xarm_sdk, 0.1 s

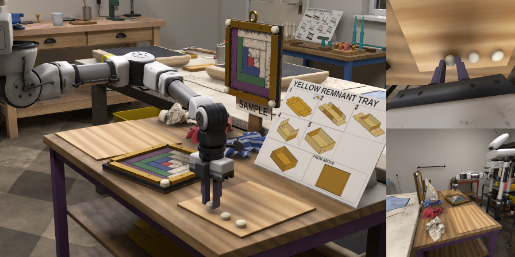R 704 -217 37, 1 1 -100, 53 -85 0, 25. Base. Camera 297 -1573 642, 25 93 -28, 97 -25 0
arm.set_servo_cartesian([704.0, -216.9, 37.1, -179.8, -0.6, 32.0])
arm.set_gripper_position(191)
base.move(0.0, 0.0, 0.0)

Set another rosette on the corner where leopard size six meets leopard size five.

arm.set_servo_cartesian([709.7, -204.6, 58.6, -179.8, -0.5, 32.0])
arm.set_gripper_position(0)
